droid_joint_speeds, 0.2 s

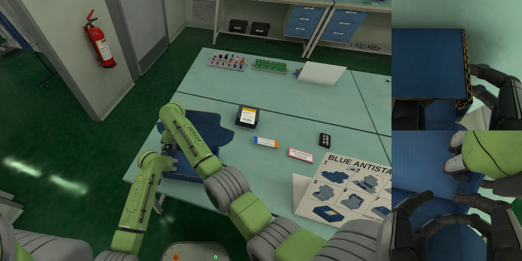R joints -32 18 47 35 41 -115 -29, 542 107 922, 6 9 -99, -17 98 8, 31, tips 19 -44 145, 18 3 130, -18 6 132, -18 -7 132. L joints -8 -35 57 74 25 -82 -69, 501 137 849, 45 -8 -89, 18 98 0, 5, tips 18 13 131, 18 -8 125, -18 -7 125, -18 15 129. Torso joints 768. Base. Head 0 52. Camera 109 2 1608, 62 0 -79, 0 -100 0

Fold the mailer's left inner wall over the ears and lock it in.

[-0.01, 0.07, -0.06, -0.05, -0.03, 0.05, -0.02, 0.61, 0.000, -0.087, 0.011, 0.000, 0.000, 0.000, 0.000, 0.000, 0.000, 0.000, 0.000, 0.000, -0.03, 0.01, 0.00, -0.01, -0.07, -0.01, 0.06, 1.00, 0.000, 0.000, 0.000, 0.000, 0.002, -0.005, 0.000, 0.004, -0.010, 0.000, 0.000, 0.000, 0.000, 0.000, 0.000, 0.00, 0.00, 0.00]
